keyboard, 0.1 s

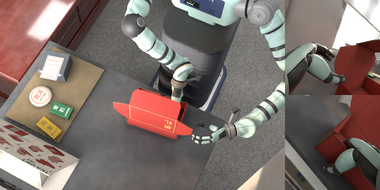R 149 1605 689, 2 100 3, -30 4 -95, 22, tips 13 22 105, 18 57 105, 3 57 105. L 214 1477 521, -91 24 34, 41 35 84, 53, tips 13 -7 104, 18 -72 105, 3 -73 105. Base. Camera 2420, 0 91 42, 100 0 0

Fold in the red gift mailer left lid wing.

R> z2 index 0 -1 1 L> a10 f10 w6 i6 l2 x1
